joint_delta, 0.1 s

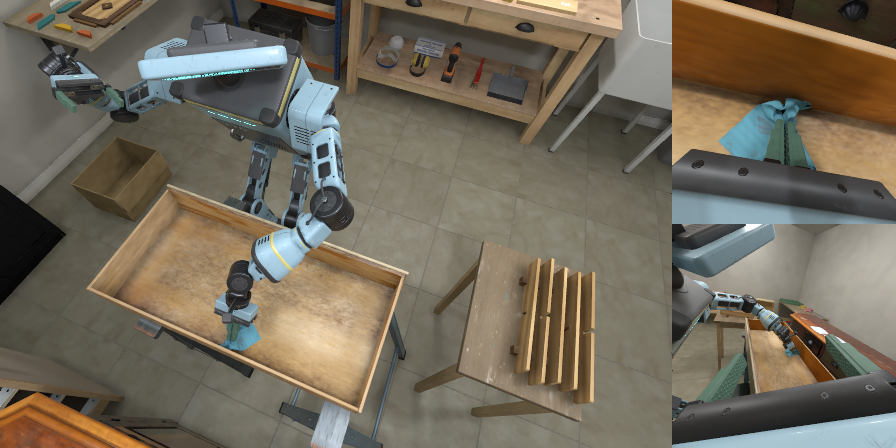R joints 45 54 38 130 -50 72 -43, 352 -291 437, 36 93 -7, 85 -29 43, 110. L joints -60 147 67 78 -123 45 66, 716 237 50, 61 1 -79, 0 -100 -1, 3. Torso joints 358. Base. Camera 830 587 1093, -48 -17 -86, -36 93 2

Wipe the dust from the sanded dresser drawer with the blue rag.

R499499499500499500499500 L443502594502478533480503 B500500500
